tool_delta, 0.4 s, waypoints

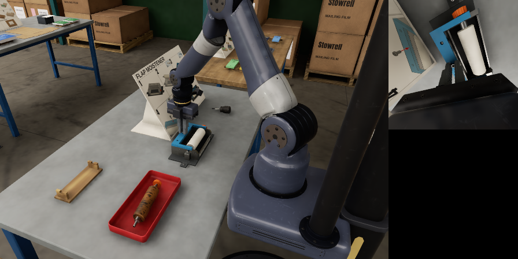R -37 615 952, 1 100 1, 87 0 -49, 10. Base. Camera 684, 1 54 84, 100 -1 0

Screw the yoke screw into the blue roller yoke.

R500500500501500601490 B500500500
